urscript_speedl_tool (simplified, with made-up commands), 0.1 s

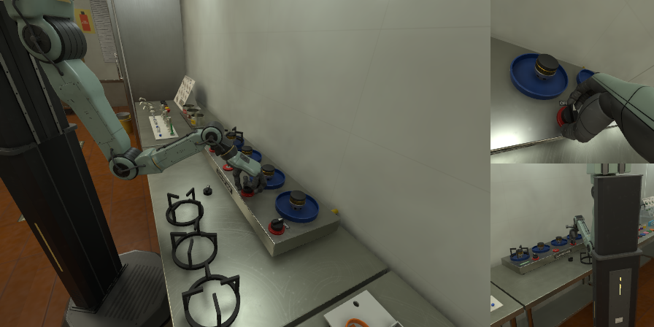R 34 500 712, 2 100 4, 99 -2 -13, 45, tips 19 23 149, 31 88 150, 8 88 150, -14 49 73. Base. Camera 603, 2 48 88, 100 -4 0

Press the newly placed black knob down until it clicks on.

speedl(in_tool([0.003, 0.001, -0.066, 0.00, 0.00, 0.00]), a=5)
rq_move(157)
set_thumb([0.000, 0.000, 0.000])
set_index([0.000, 0.000, 0.000])
set_middle([0.000, 0.000, 0.000])
set_ring([-0.001, 0.000, 0.015])
set_base([0.000, 0.000, 0.00])
